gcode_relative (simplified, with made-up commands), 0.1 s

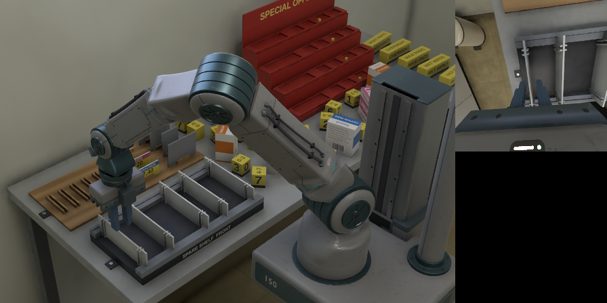R 321 -377 94, 0 -1 -100, -100 4 0, 20. Base. Camera 965 611 1115, -57 -58 -58, -72 70 0

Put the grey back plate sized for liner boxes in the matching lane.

G91 G1 X-16.5 Y-9.1 Z8.1 A0.2 B-0.2 C-4.4 S20.1
